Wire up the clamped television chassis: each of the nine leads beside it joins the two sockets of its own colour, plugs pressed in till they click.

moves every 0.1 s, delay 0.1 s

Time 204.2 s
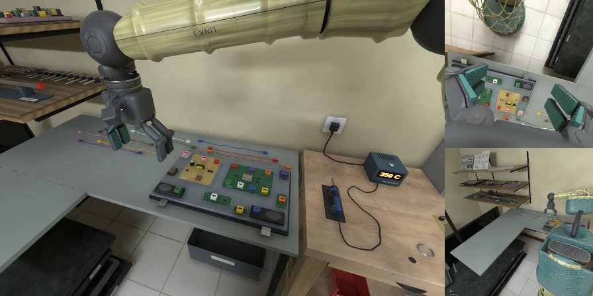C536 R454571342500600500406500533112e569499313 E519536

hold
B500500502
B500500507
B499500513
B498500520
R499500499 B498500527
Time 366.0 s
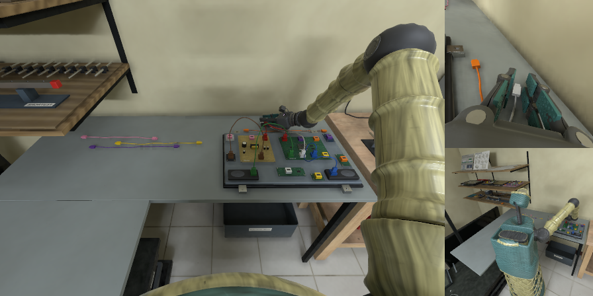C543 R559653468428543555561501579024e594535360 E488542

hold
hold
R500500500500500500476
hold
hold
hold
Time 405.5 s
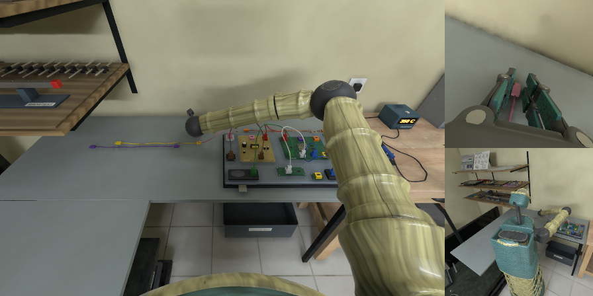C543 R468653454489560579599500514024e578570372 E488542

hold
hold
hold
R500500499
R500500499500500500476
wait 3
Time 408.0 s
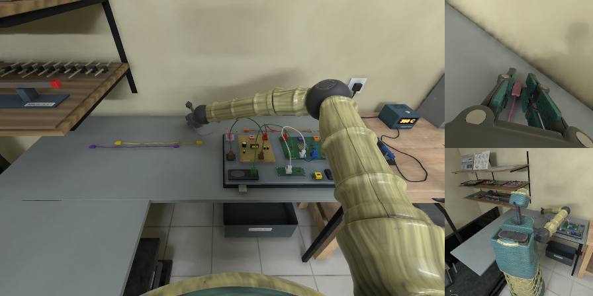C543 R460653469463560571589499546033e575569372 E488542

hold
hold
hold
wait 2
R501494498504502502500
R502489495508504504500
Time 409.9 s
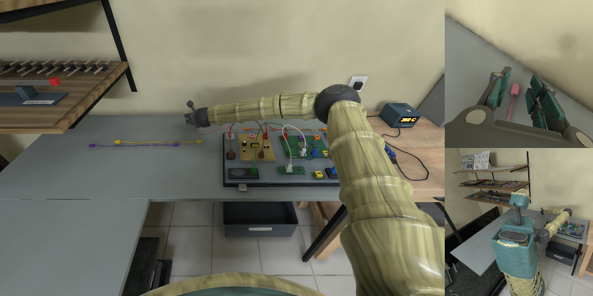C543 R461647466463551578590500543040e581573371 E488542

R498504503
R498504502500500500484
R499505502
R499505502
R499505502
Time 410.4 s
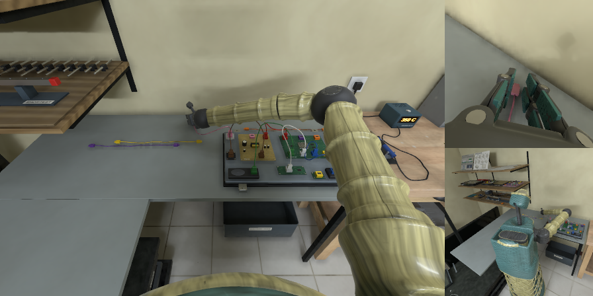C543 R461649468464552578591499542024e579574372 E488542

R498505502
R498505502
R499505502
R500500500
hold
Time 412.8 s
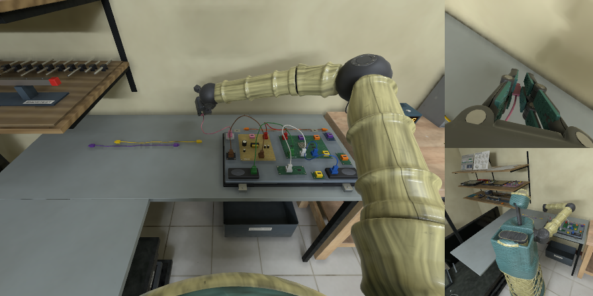C543 R477631461477574563594500535015e588550366 E488542

R541478483472508491500e506485494
R541481484472508492500e503493497
R541485484472508493500
R543489483471508494500
R545490482471508495500
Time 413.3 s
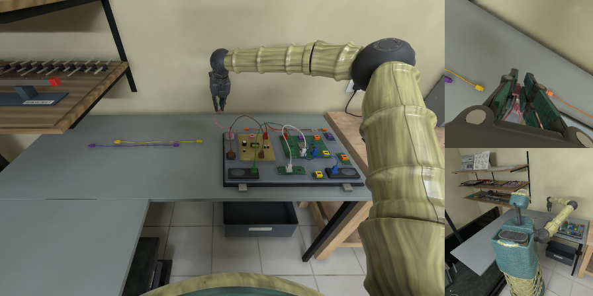C543 R500620452496598522598500521015e592542363 E488542

R546493481471508496500e503510502
R549498479471507496500e507514501
R553504478472507497500e510516501
R549515479474507498500e510520502
R538530483478506499500e505527505
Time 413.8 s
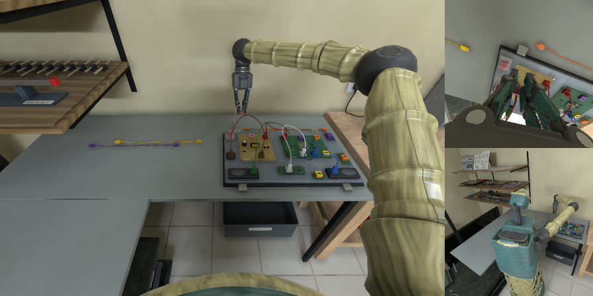C543 R526617441501595470600500506015e596547363 E488542

R522538490485504499500e500527506
R509538496493501499500e496523507
R502531499498500499500e496515504
R500524499e498513503
R499515499
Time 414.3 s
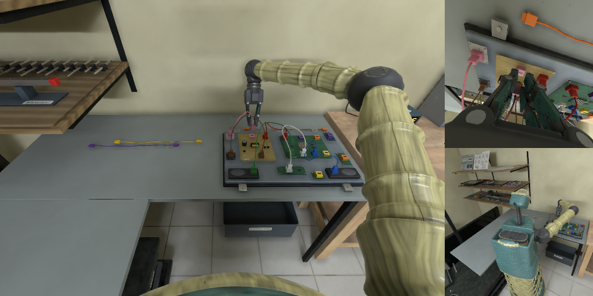C543 R537635436500586448600500500015e597559365 E488542

R500507500
hold
hold
hold
hold
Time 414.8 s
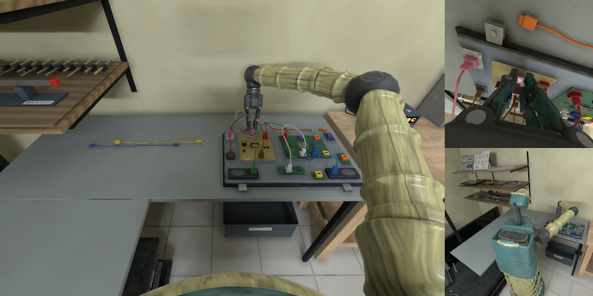C543 R537639436500586449600500500015e597561366 E488542

hold
hold
hold
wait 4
R499501499
R499503499499500500500
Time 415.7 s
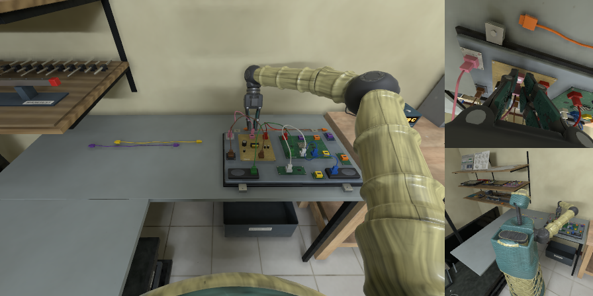C543 R537639436500586449600500500015e597561366 E488542

R499504500
R499505500
R499505500
R500504499
R500505499
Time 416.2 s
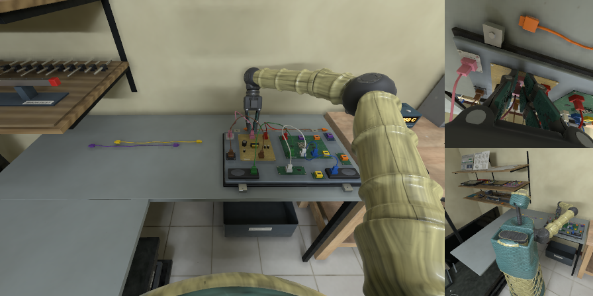C543 R537642436500585448600500500015e596563366 E488542

R500506500
R500508499
R499510499
R499512499
R499513499
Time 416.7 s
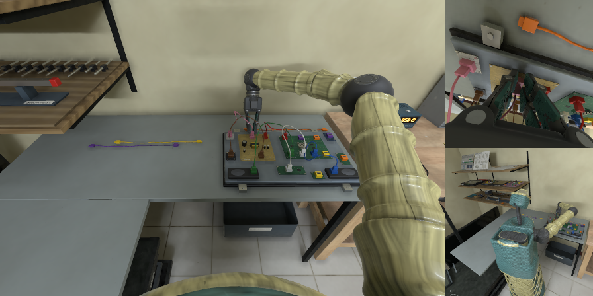C543 R537643436500585447600500500015e595564367 E488542

R499513499
R499514499
R500501501500500500500
hold
hold
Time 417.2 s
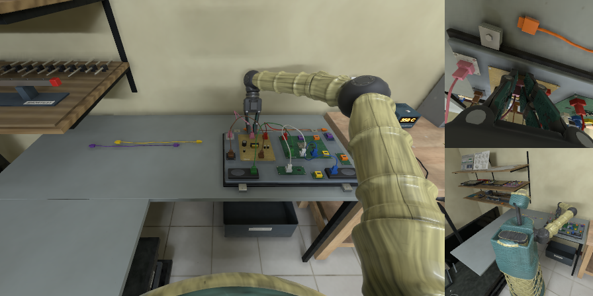C543 R537644436500584446600500500015e594564367 E488542

hold
hold
hold
R500500500500500500500
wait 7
R500500500500500500510
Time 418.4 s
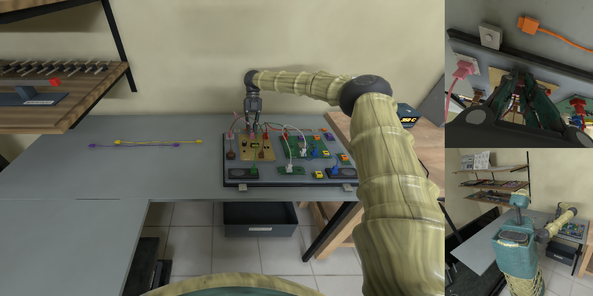C543 R537644436500584446600500500015e595564367 E488542

R500500500500500500508
hold
hold
R499498499
R499489504506500500500
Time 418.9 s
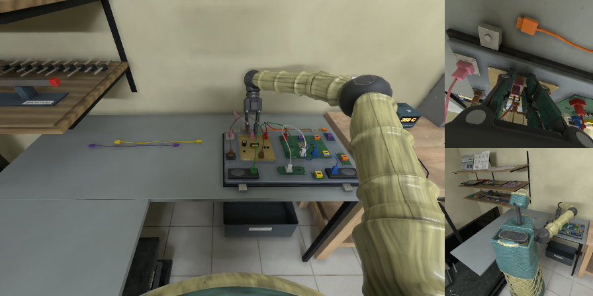C543 R537644436500584446600500500023e595564367 E488542

R499478511513500500500
R500471513519500500500
R500471512523500500500
R499471512526500500500e532473480
R499471514528500500500e532476479
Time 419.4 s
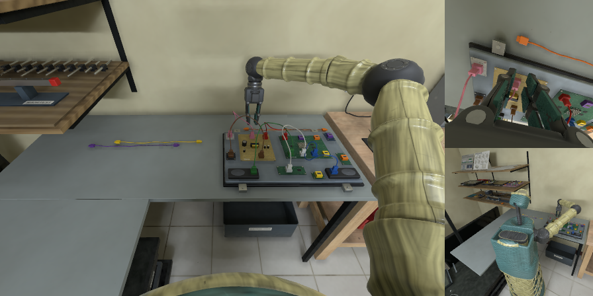C543 R537632442500597475600500500023e603553362 E488542

R497464515525500500500e523476482
R493456515520501500517e511475487
R484449509513504500500e499474492
R475447500507509500500e490474496
R463457491506517499500e481472499
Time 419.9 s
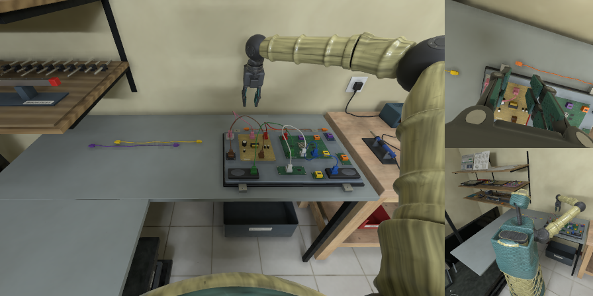C543 R532609449501599511600500496040e612539354 E488542

R453471486507523499500e472471502
R449484483507526498500e465474504
R450492483508527497500e459477506
R452500485508528496500e454480507
R454505485507528496500e448482508
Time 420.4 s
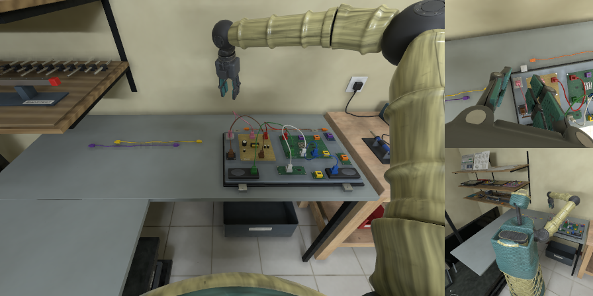C543 R507598441513597523588500452040e596524355 E488542

R456512486506528495500e445488509
R459518487506527495500e442495510
R463527488505527494500e441503510
R468534489504528493500e441512511
R473541491504528493500e443519511
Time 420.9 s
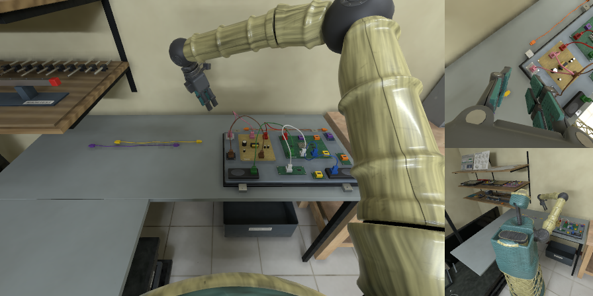C543 R485608434535591521551500414040e565520360 E488542

R478546493503527493500e446526511
R481549494502526492500e449534511
R484550495502524492500e454539510
R490545496501519494500e466536508
R496538498500514496500e478530505
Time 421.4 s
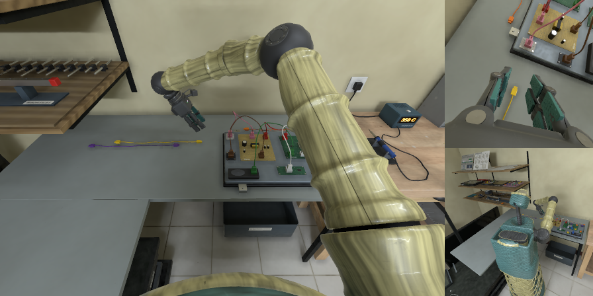C543 R474634430554584503505500400040e536536366 E488542

R500528499500509498500e487524505
R501523499500504499500
R501513500
R500505500501500500500
hold
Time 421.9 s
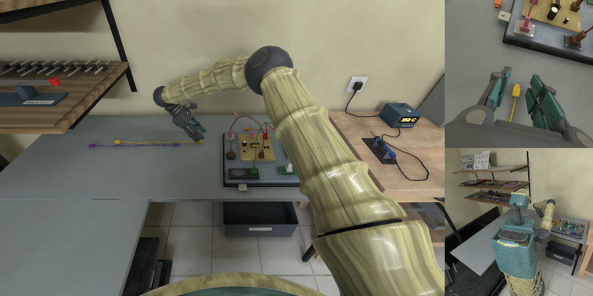C543 R474646430557582496493500400040e529548368 E488542

R500499499500500500500
hold
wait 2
R500501499500499500500
R501504498499497500500
R501505498499496500490
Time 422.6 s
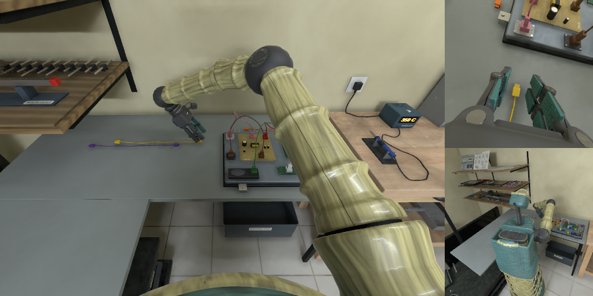C543 R474646430557582497494500400040e529547368 E488542

R501505499
R501505500500500500490
R501505500
R500505500
R500505500
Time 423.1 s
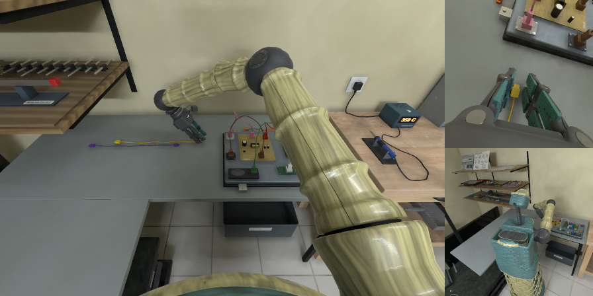C543 R475649430557582498497499400024e529548368 E488542

R500505500
R500505500
R500505500
R500500500
hold
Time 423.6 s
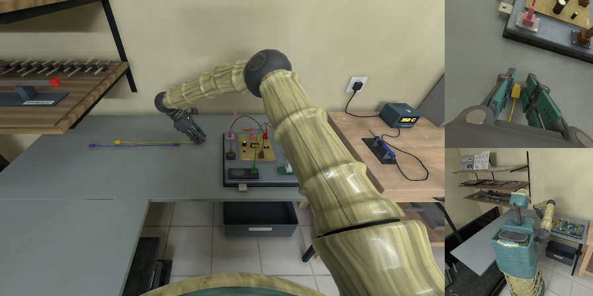C543 R475651430557582498497499400024e528550369 E488542

hold
hold
hold
hold
hold
R500500499500500500476
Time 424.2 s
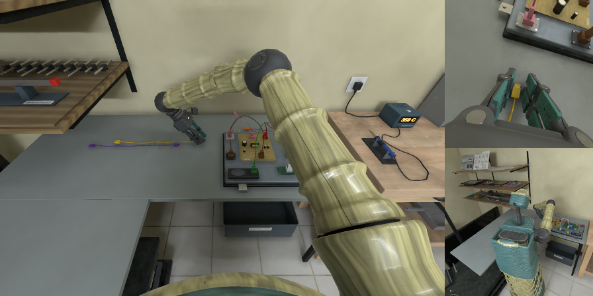C543 R475651430557582498497499400024e529549368 E488542

hold
hold
hold
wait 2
R504488507500498500500
R510478517500495500500
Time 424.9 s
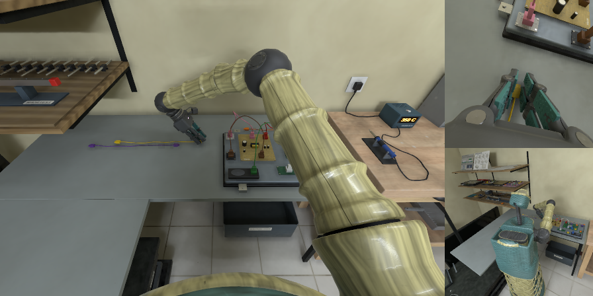C543 R475651430557582498497499400015e529549368 E488542

R520482532501490500500
R527494543501486500500e514502503
R526502543500487500500e514509504
R521506535500489500500e509510504
R512512520501493500500e504510503
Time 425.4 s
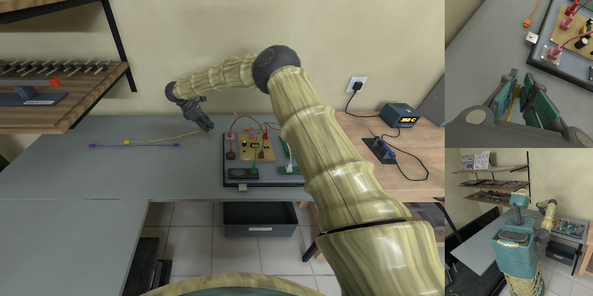C543 R485645447556582508515499401015e534548369 E488542

R505516508e501510502
R501512502501498500500
R500505500500499500525
hold
hold
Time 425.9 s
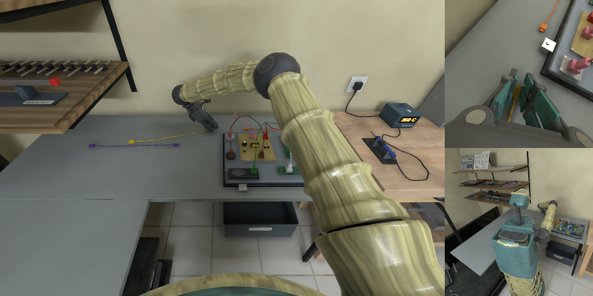C543 R489651453556582512522500402019e535552370 E488542

R499500500
hold
hold
hold
hold
R498497499502500493500
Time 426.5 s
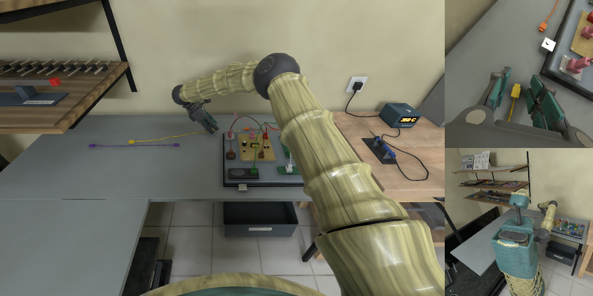C543 R489651453556582512522500402040e535552370 E488542

R495495499504500486500
R492495498504500483500
R493495498504500482500
R495496499504499483500e467514494
R494496499504499483500e469518494
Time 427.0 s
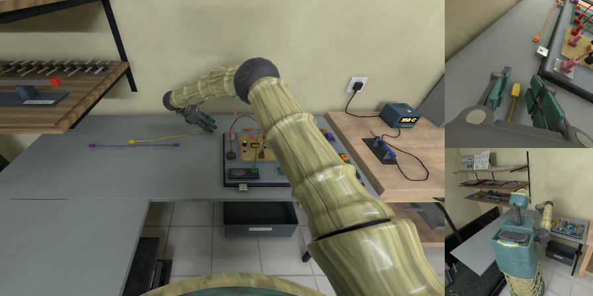C543 R487649452573566516522500402040e520555368 E488542

R494497498504500483500
R492497498504500485500
R491496498503500489500
R490496498501500494500
R493497499
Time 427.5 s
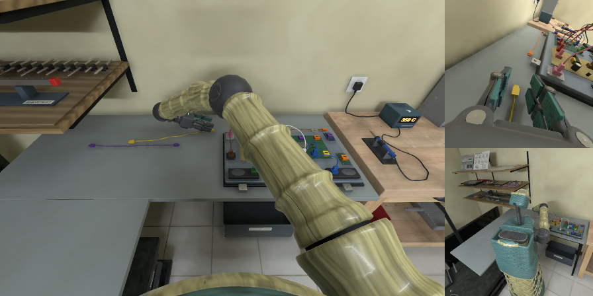C543 R483647452588543520522500402040e505564364 E488542

hold
hold
hold
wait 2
R502502500
R503504500500500500490
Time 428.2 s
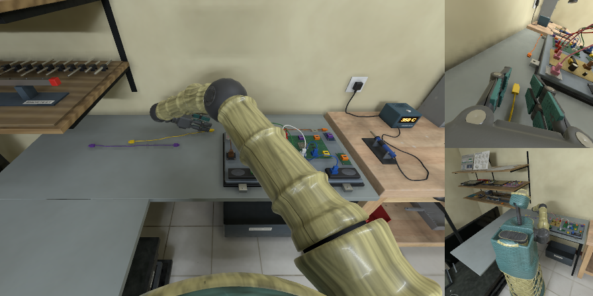C543 R481646451589542520522500402040e503565363 E488542

R503505500
R503504500500501500485
R503504500
R504504501500500500500
R504504501
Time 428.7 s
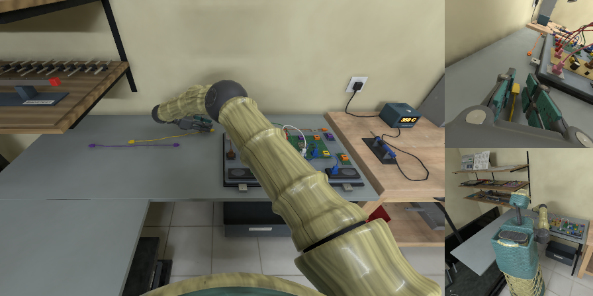C543 R483648452589542519521500402024e503566364 E488542

R503504501
R502504500
R503504500
R503504501
R500500500
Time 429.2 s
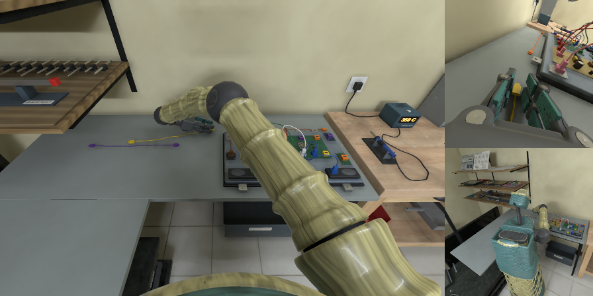C543 R485651452589541520522500402024e504567364 E488542

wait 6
R500499500500500500476
hold
hold
R500500500
hold
